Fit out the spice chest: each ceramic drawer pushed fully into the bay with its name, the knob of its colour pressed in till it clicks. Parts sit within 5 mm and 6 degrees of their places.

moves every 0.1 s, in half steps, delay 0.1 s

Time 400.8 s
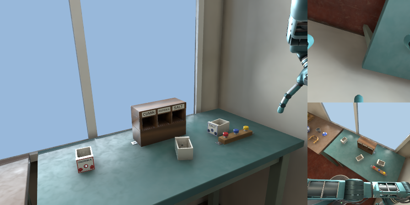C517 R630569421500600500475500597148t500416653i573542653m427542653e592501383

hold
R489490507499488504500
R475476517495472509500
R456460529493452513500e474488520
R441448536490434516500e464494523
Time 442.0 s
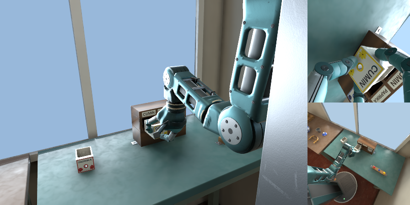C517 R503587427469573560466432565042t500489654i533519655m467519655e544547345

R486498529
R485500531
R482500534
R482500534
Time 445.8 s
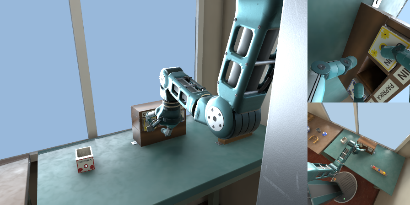C517 R506589442481571568480429568056t500487653i541524652m457525652e540545356

R501500503t500488501i487492501m514492500
R508500490t500475500i489494501m509495500
R510500472501502498500t500472500i493496501m503498500
R493500455t500473499i507504500m492505500
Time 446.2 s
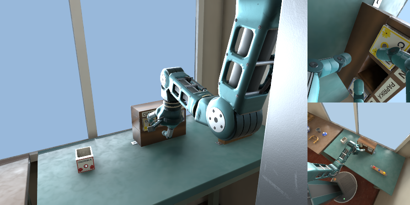C517 R507589441481571568481429568054t500471653i533519653m465520653e541545355

R467498448499500497500i510506500
R436498446498496499500
R415498447498494499500
R405500445498494499500i502501500
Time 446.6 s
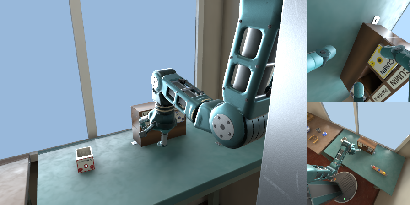C517 R498588430481571568479430568081t500450652i542524653m457525653e541546349

R402498446499494502500
R403496449499494502500
R404496447499494502500
R404498447499494502500
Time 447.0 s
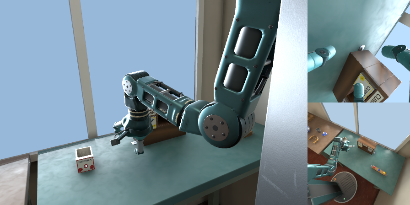C517 R477588419479571567476430567083t500450652i543525653m457525653e535546349

R403498449499494502500
R403498449499494502500
R403500449499494502500
R411504452499494502500
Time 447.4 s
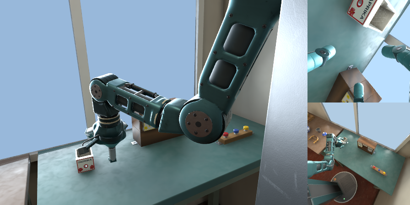C517 R456588408475571566474430566083t500450652i543525653m457525653e525543350

R421508459
R444518474499496502500
R468524489
R488516498500498500500
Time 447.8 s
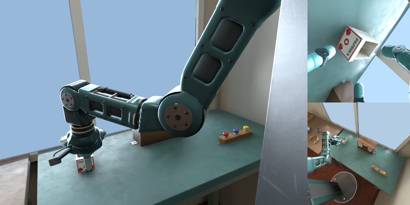C517 R441590401473571565473429566083t500450652i543525653m457525653e514539351

hold
hold
hold
Rt500511500
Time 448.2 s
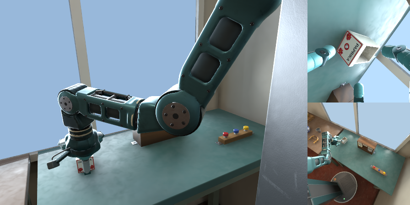C517 R441592400473571565473429565083t500450652i543525653m457525653e513539351

Rt500515503
Rt500512504
Rt500513503
Rt500518500
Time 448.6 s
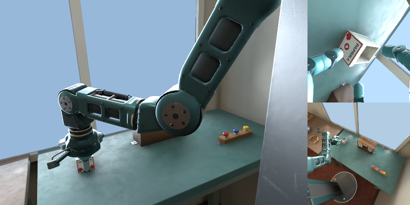C517 R441592401473571565473429565074t500463656i543525653m457525653e513539351

Rt500521497
Rt500517497
hold
Rt500504499
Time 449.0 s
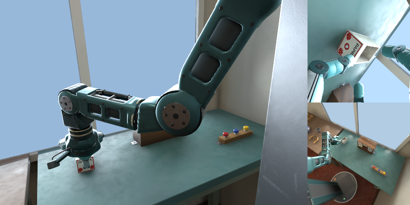C517 R441592400473571565473429565059t500485653i543525653m457525653e513539351

hold
hold
R498520499500502500500
R497540501500504500500
R496548505
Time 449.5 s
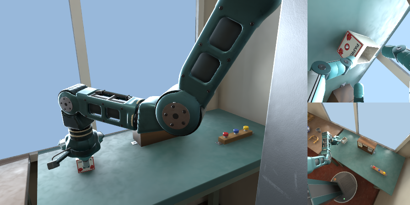C517 R441593400473571565473429566058t500488653i543525653m457525653e513538351

R497548509
R496542511
R495534513
R497518509
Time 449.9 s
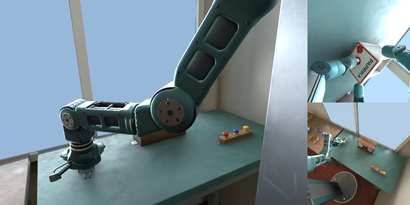C517 R440603402474571566474429566058t500488653i543525653m457525653e510537352

hold
R500500500
hold
Rt500504500i491495500m510494500
Ri487492500m513492500
